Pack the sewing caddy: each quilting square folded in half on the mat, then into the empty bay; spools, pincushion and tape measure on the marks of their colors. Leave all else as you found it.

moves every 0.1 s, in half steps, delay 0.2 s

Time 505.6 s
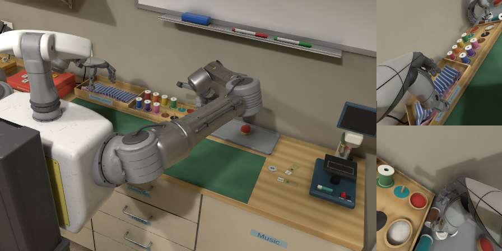C534 R529702578501600502543498590051t513517633i525585636m506585635r489586631e551625478 L418683593511599509423514438077t511496634i525403635m506402635r488402631e323600532

R499498490500500500500
R499500488
R497504490498500501500
R497506490t500498500
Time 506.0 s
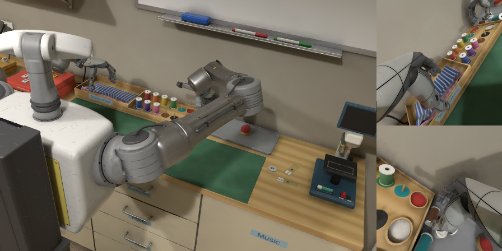C534 R529702577500600501543499590049t514521634i525585636m506586635r489586631e552624477 L418683593511599509423514438077t511496634i525403635m506402635r488402631e323600532

R498510492t500497500m500499500
R500512494
R501514496t500498500
R501516498
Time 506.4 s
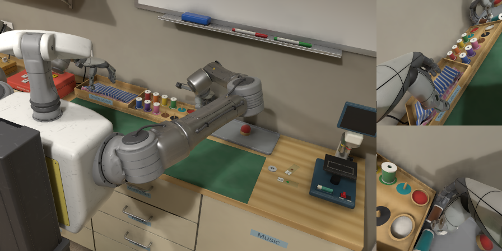C534 R528703576500600500543500590053t513516634i525585636m506585635r489586631e552624477 L418683593511599509423514438077t511496634i525403635m506402635r488402631e323600532

R504516499
R502512499t500502500
R501502498
Ri500501500
